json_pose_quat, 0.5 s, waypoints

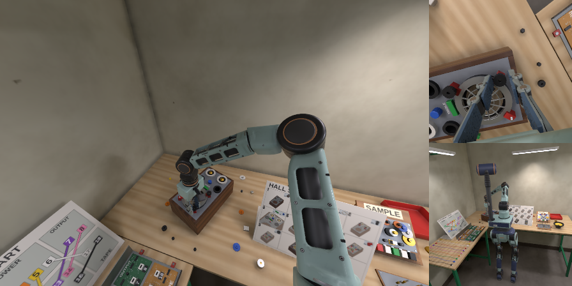R 341 359 953, 0 0 -100, -93 37 0, 33. Base. Head 17 35. Camera 5 160 1576, 79 24 -57, 29 -96 0
{"arm": {"position": [0.341, 0.359, 0.953], "rotation": [0.000, -0.562, 0.827, 0.000], "gripper": 0.033}, "base": [0.000, 0.000, 0.000], "head": [0.289, 0.603]}

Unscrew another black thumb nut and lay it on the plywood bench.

{"arm": {"rotation": [0.000, -0.105, 0.994, 0.000]}}
